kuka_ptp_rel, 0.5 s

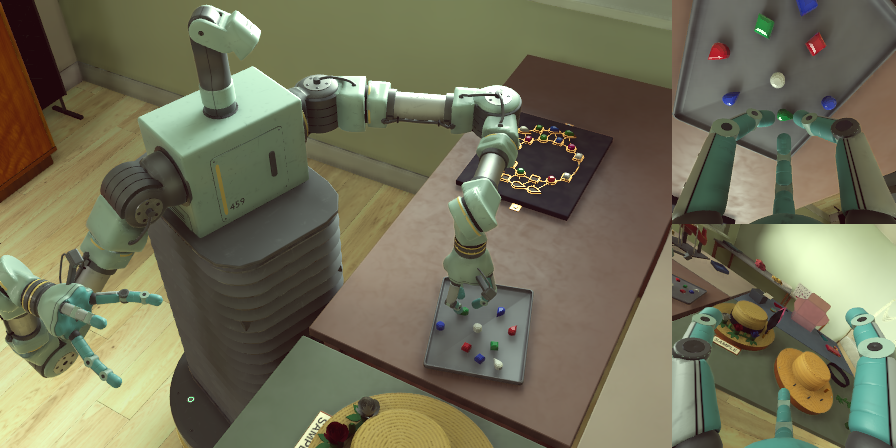R joints -6 38 75 143 -105 95 -126, 314 -384 293, 90 43 -7, 43 -90 5, 142, tips 0 -82 147, 71 41 147, -71 41 147. L joints 90 47 -96 108 -123 102 -51, 475 232 44, 0 0 -100, 15 -99 0, 26, tips 0 21 147, 18 -10 147, -18 -10 147. Torso joints 247. Base. Camera 1154 -557 1222, -60 43 -68, 62 78 -6

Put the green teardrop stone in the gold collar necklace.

L: PTP_REL {A1 -0.24, A2 0.18, A3 -0.10, A4 -0.16, A5 -0.09, A6 -0.29, A7 -0.18}
L: GRIP(25.7)
